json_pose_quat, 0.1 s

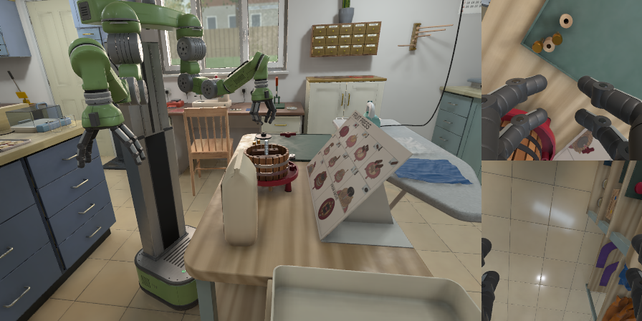R 393 -547 216, 0 0 -100, 84 55 0, 126, tips 18 -74 147, 18 74 147, -18 74 147, -18 -74 147. L 518 134 184, 9 -3 -100, 56 83 2, 28, tips 19 22 147, 18 -22 147, -18 -22 147, -18 22 147. Base. Camera 1033 -940 462, -48 80 -37, 86 50 -3
{"right": {"position": [0.393, -0.547, 0.216], "rotation": [0.000, -0.477, -0.879, 0.001], "gripper": 0.126, "thumb": [0.018, -0.074, 0.147], "index": [0.018, 0.074, 0.147], "middle": [-0.018, 0.074, 0.147], "ring": [-0.018, -0.074, 0.147]}, "left": {"position": [0.518, 0.134, 0.184], "rotation": [0.047, 0.291, 0.956, -0.003], "gripper": 0.028, "thumb": [0.019, 0.022, 0.147], "index": [0.018, -0.022, 0.147], "middle": [-0.018, -0.022, 0.147], "ring": [-0.018, 0.022, 0.147]}, "base": [0.000, 0.000, 0.000]}

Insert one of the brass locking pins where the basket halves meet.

{"right": {"rotation": [-0.001, -0.477, -0.879, 0.002]}, "left": {"position": [0.511, 0.127, 0.176], "rotation": [0.048, 0.367, 0.929, -0.011]}}
